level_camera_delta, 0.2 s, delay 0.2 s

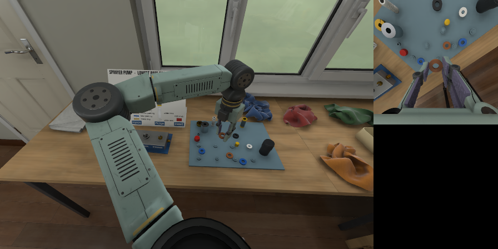R 148 436 404, 0 100 0, 73 -1 -68, 29. Base. Camera 1320, 0 69 72, 100 0 0

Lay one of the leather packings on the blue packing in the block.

R393494523500523500490 B500500500
